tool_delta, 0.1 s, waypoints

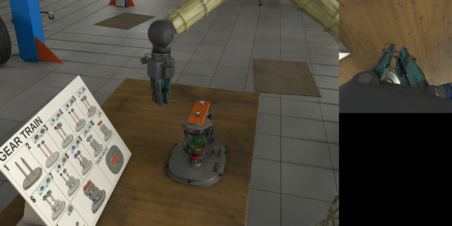R -27 572 1151, -1 100 -1, 82 1 58, 15. Base. Camera 688, 0 48 88, 100 -1 0

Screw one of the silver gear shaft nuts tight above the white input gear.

R443491452500499455491 B500500500
